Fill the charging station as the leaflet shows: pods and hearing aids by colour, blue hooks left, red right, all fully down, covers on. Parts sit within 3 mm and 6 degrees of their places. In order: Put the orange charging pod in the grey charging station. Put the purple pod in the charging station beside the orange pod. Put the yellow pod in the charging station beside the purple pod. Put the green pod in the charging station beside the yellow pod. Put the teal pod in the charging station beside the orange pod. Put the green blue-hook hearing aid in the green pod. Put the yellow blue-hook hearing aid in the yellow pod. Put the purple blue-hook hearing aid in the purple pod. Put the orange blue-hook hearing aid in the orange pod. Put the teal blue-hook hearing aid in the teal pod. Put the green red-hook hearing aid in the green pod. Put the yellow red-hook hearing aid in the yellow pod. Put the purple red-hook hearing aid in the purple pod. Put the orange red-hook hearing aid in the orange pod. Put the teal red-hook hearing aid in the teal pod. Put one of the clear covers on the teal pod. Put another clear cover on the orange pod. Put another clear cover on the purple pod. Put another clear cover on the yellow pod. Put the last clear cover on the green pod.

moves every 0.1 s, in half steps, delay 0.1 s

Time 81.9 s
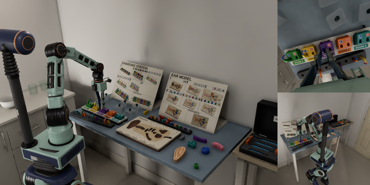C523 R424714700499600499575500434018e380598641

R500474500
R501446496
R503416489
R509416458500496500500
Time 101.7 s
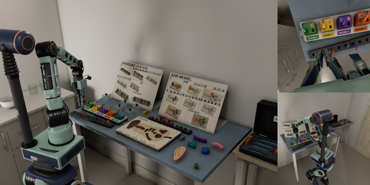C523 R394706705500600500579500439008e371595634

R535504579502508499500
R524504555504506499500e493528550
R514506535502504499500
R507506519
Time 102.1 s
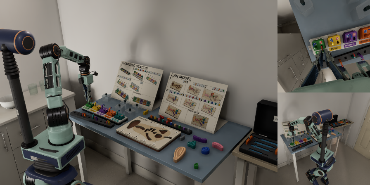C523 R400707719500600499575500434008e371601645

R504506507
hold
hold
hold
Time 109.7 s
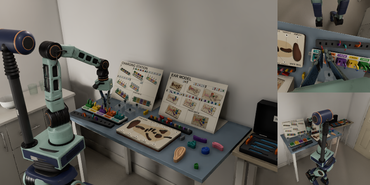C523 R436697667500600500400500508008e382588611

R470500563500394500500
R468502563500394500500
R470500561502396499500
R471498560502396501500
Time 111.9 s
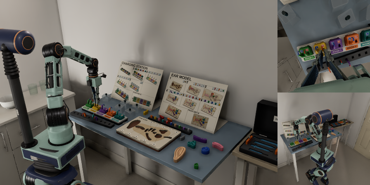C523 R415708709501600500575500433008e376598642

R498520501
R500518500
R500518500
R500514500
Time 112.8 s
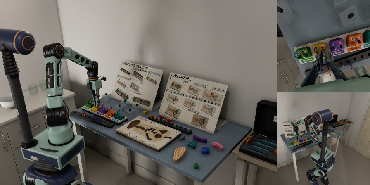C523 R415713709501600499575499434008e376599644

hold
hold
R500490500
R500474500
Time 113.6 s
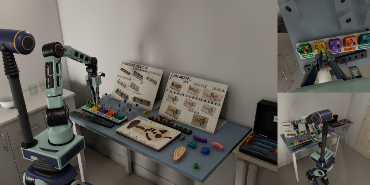C523 R415703706501600499588499452013e379595635

R504492457498388501500
R506500457498386501500
R506500457499388502500
R504500457499384502500
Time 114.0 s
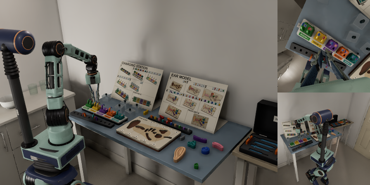C523 R416700697501600500595499532013e383591625

R504500457498384501500
R504500457498384501500
R504500457498386501500
R504500457500388500500
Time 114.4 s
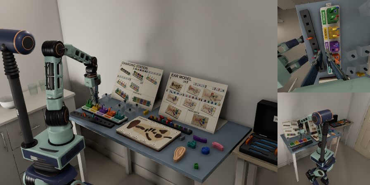C523 R417700689501600500546500589013e384589619

R504500457500386500500
R504500457498386501500
R505510459498390501500
R504526463500402500500
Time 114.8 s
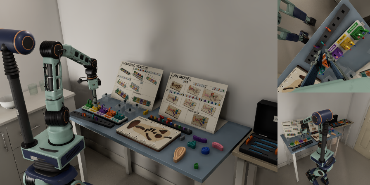C523 R418700680501600500463500593013e384588610

R503532474500428500500
R501524487498464501500
R499518496498488501500
R500516500500494500500
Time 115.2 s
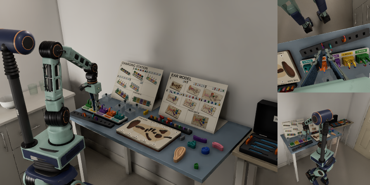C523 R419706674500600500421500561013e384588609

R501516498500494500500
R501516498500496500500e511502503
R500512500
R502510499
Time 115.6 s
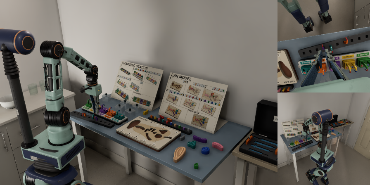C523 R419709674500600500418500558013e385588611

hold
R498502501500498500500
hold
hold
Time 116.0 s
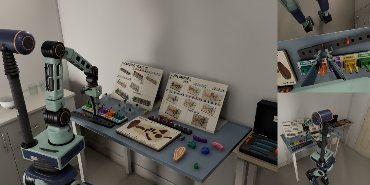C523 R419711673500600500418500557013e386588611

R500500500
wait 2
R500510500500500500505
R500520500
R500532500
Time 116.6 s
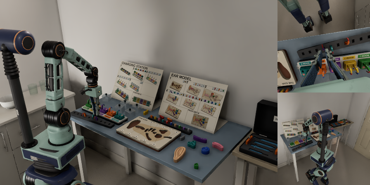C523 R419713674500600500418500557018e387588612

R500538500
R500528500
R500514500
R500506500
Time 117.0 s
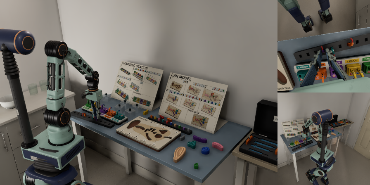C523 R419719673500600500418500557018e389589616

hold
hold
hold
R500498500500500500482
hold
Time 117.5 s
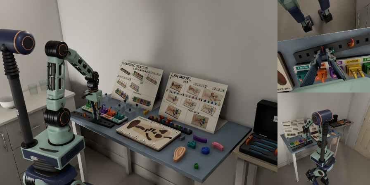C523 R419719673500600500418500557017e389589616

hold
hold
hold
hold
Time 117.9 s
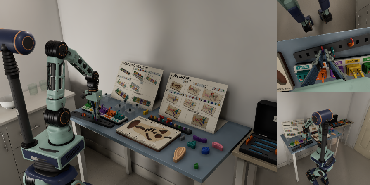C523 R419719673500600500418500557008e389589616

R500492500
R500474500
R501450504500514500500
R502428508500536500500
R506432515500564500500
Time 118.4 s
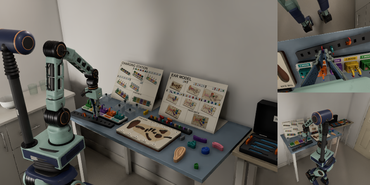C523 R419713674500600500420500561008e387589613

R510462522501592502500
R514490527499608502500
R514500527498612501500
R512500528500614500500
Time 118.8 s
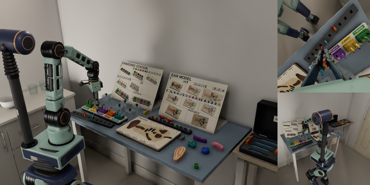C523 R421704678500600500472500596008e386588611

R512500528502614499500
R512502528500614500500
R512502526500614500500
R514500527500614500500
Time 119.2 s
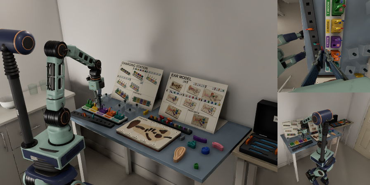C523 R424704684500600500555500584008e389589617

R512500526500612500500
R512500528500612500500
R512500528502614499500
R512502526502610499500
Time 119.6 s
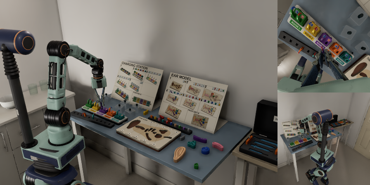C523 R427704690500600500599500514008e390591623

R510506522500598500500
R509512518500578500500
R506518513500552500500
R504518507502530499500
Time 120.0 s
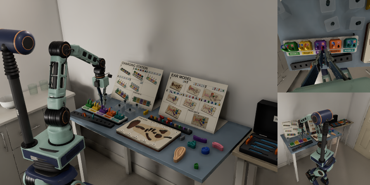C523 R429705695500600500583500445008e390593629

R501514504
R500508500
R499502498500500500500
hold
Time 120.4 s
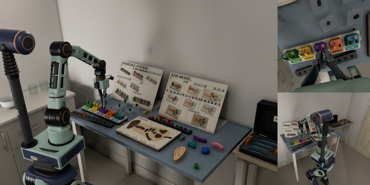C523 R429708696500600501575500434008e391594631

R500500500
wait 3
R500508500499502502500
R500518500
R500522500501502502500
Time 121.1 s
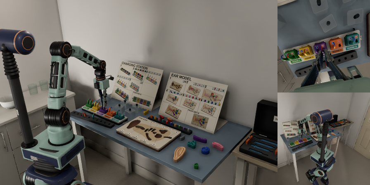C523 R429709696500600500575500433008e391594631

R500518500
R500514500
R498512501
R498508501
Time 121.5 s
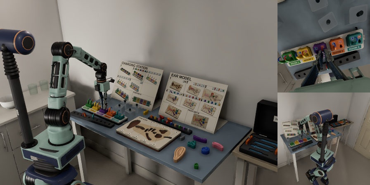C523 R429713696499600500574501433008e392595633

hold
hold
R500504500500500500510
R500504500500500500505
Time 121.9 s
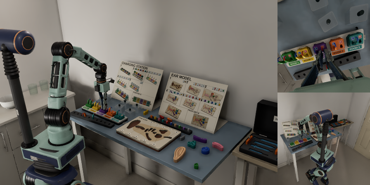C523 R429713696499600500574501433008e392595633

hold
hold
R500490500
R500474500
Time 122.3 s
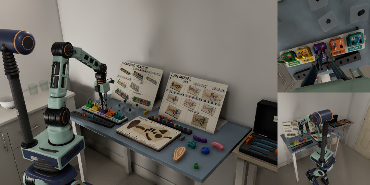C523 R429714696499600500574501433013e392595633

R494452500500484500500
R485434498500454500500
R474442495500426500500
R467470493500404500500
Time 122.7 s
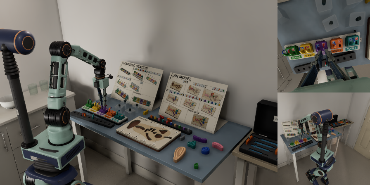C523 R428704696499600501584501446013e390593628

R462494490500390500500
R462500490500386500500
R460500491500386500500
R460500493502384499500
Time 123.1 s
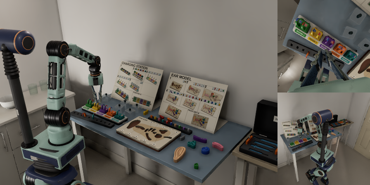C523 R420700694499600500598501521013e389591622

R460500493502384499500
R460500491500384500500
R460500493500386500500
R462500492500386500500
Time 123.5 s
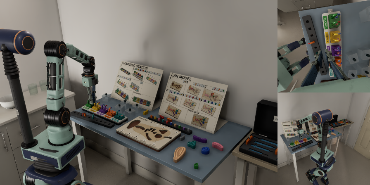C523 R411700692499600500546500589013e387590618

R460500493500386500500
R460502493500386500500
R462512492500392500500
R467528493500402500500
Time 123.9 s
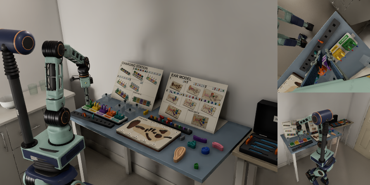C523 R402701690500600500463500593013e385589615

R476542495500428500500
R485546498500458500500
R493536498500482500500
R498522499
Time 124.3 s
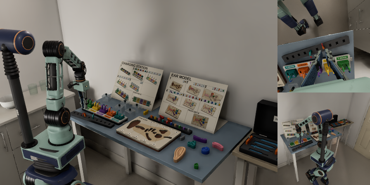C523 R397708689500600499420501559013e385589618

R499510498
hold
hold
hold
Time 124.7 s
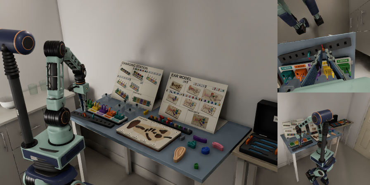C523 R397711689500600500418500557013e386590619

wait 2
R502508501500500500505
R502518501
R502530499
R500534500
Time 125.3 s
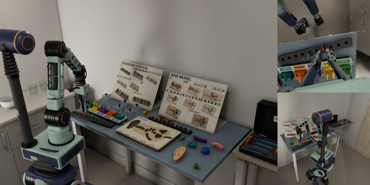C523 R397715689500600500418500558018e387590621

R500526500
R500514500
hold
R500502500
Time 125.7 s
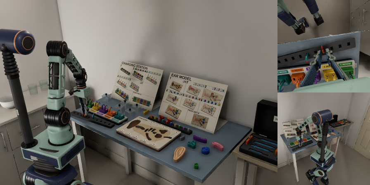C523 R397719689500600500418500557018e388591624

hold
hold
R500500500501500502482
hold
hold
